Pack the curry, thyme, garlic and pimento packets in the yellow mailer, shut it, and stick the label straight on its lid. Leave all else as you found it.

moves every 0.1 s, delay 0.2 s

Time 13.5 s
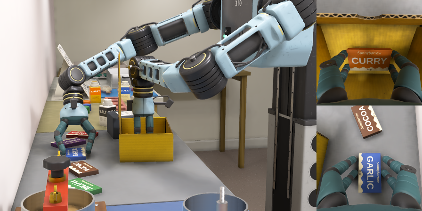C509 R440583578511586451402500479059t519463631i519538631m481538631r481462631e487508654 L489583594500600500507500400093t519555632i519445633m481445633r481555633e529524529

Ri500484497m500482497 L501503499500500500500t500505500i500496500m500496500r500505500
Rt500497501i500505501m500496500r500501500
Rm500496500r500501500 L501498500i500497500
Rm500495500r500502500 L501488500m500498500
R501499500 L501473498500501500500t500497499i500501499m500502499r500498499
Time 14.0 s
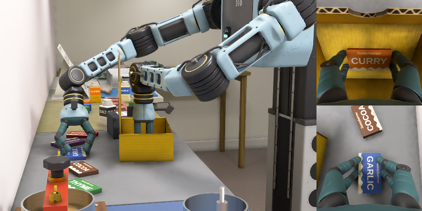C509 R441583578511587451402500479035t519472630i519524630m481535631r481466631e487508654 L489585594499600500507500400102t519560632i519442633m481442633r481560632e530525529

R501489500m500494500r500504500 L502452492500503501500t500491499i500508499m500508499r500492499
R501475500m500493500r500505500e496486507 L505436484500505501500t500491499r500491499
R502453501e494475516 L508432470500509502500t500490499i500509499m500509499r500491499
R503436502m500493500r500507500e493467520 L511438455500514503500t500490500i500509499m500509499r500490499
R504423503m500493499e494463522 L512455437500520504500t500495500i500508499m500508499r500497499
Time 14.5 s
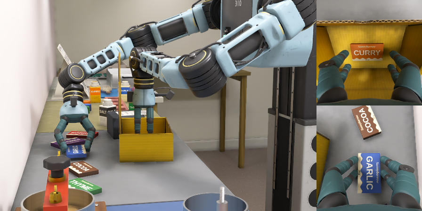C509 R440577578511587451402500479046t519469631i519531631m481534631r481465631e486505657 L490568590498600500503500400085t519550631i519449632m481449632r481551632e528520523

R506417504500501499500m500492499r500508499 L511472423500524504500t500496500i500504500m500504500r500496500
R508414505r500509499 L505490415499526503500t500498500i500502500m500502500r500497500
R510413507500502498500 L498504412499526501500t500493500i500509500m500509500r500489500
R513413508m500491499r500510498e502465518 L487514413499526499500t500498500i500504500m500504500r500497500
R517414510500502498500e503463516 L476519416499524497500t500501500i500501500m500499500
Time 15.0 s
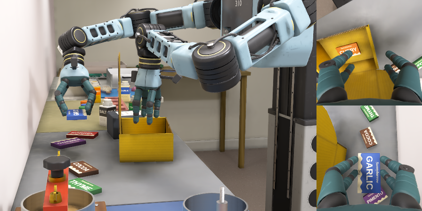C509 R442550579510586451402500480047t519468631i519531631m481534632r481465632e484494664 L492557566493600502477500403072t519543631i519455631m481456631r481545631e534515503

R523416511r500511498 L465523422498522495500i500497500m500497500
R531419512501502499500m500490498r500511498 L456525427498521495500
R542425512501502499500r500511498 L448526432498520496500
R553433511501503500500m500489498r500512498 L443526436498519497500
R566448510501503500500 L441526440498519499500
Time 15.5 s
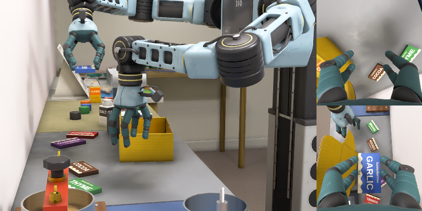C509 R451515583510587451401501483047t519468631i519531631m481534632r481466631e487478674 L479566532500600502446502416069t519543631i519457631m481458631r481542631e543510489

R575464510501503501500m500488498r500512498e517483528 L442525445498518501500
R580485509501502501500r500513498e517490528 L451523455498515503500
R580506508501502502500m500487498e517495528 L463520467498511504500
R571529507500502501500m500487497 L478514481498507503500
R559547506500502501500m500486497r500514498
